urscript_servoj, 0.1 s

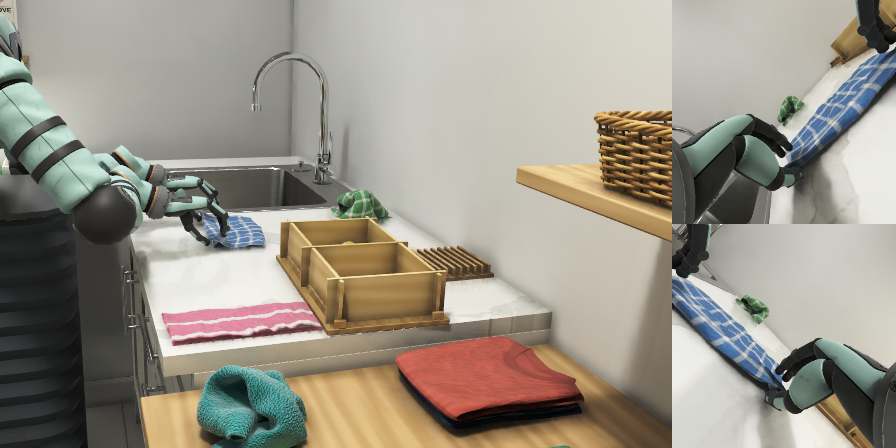R joints 35 31 -76 114 6 -108 126, 419 -69 24, 51 -4 -86, 86 -6 51, 24, tips 13 21 104, 18 58 106, 3 58 105. L joints 6 26 -41 117 -11 -64 73, 434 115 23, 50 -5 -86, -86 9 -51, 25, tips 13 -21 104, 18 -57 105, 3 -58 105. Torso joints 361. Base. Camera 167 -1450 443, 33 90 -27, 94 -34 3
servoj([0.6186, 0.5405, -1.3212, 1.9869, 0.1044, -1.8905, 2.1914]) # right
rq_move(178) # right
set_thumb([0.013, 0.021, 0.104]) # right
set_index([0.018, 0.058, 0.106]) # right
set_middle([0.003, 0.058, 0.105]) # right
servoj([0.1109, 0.4539, -0.7112, 2.0387, -0.1899, -1.1169, 1.2757]) # left
rq_move(177) # left
set_thumb([0.013, -0.021, 0.104]) # left
set_index([0.018, -0.057, 0.105]) # left
set_middle([0.003, -0.058, 0.105]) # left
set_torso([0.361])
set_base([0.000, 0.000, 0.0000])

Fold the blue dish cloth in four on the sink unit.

servoj([0.6128, 0.5404, -1.2950, 2.0127, 0.1532, -1.9052, 2.1646]) # right
set_thumb([0.013, 0.021, 0.105]) # right
set_index([0.018, 0.058, 0.105]) # right
set_middle([0.004, 0.057, 0.105]) # right
servoj([0.1128, 0.4541, -0.7023, 2.0635, -0.1311, -1.1595, 1.2527]) # left
rq_move(175) # left
set_thumb([0.013, -0.020, 0.104]) # left
set_base([0.000, 0.000, 0.0001])
